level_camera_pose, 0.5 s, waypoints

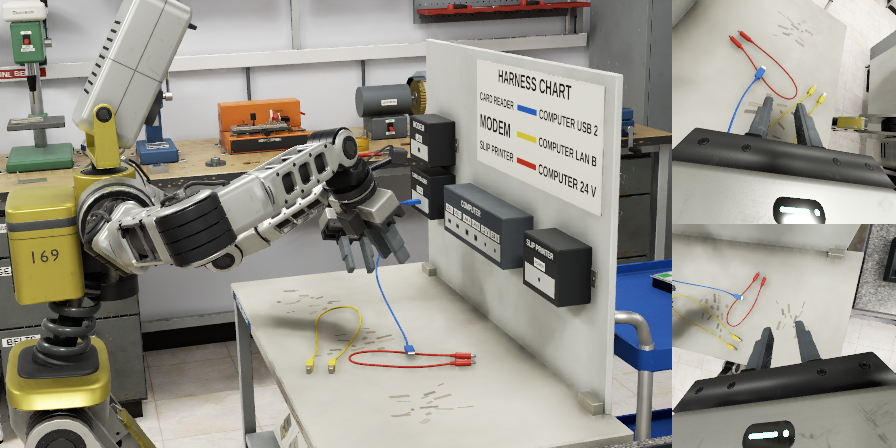R 73 441 1513, 42 85 32, 60 0 -80, 31. L 26 569 1864, 18 66 -73, -91 -17 -38, 31. Base. Camera 1514, -1 25 97, 100 4 0
R518610628542585532560500420031 L507642716518566427409483462031 B500500500

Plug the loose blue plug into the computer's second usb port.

L524650696506583444401497484031
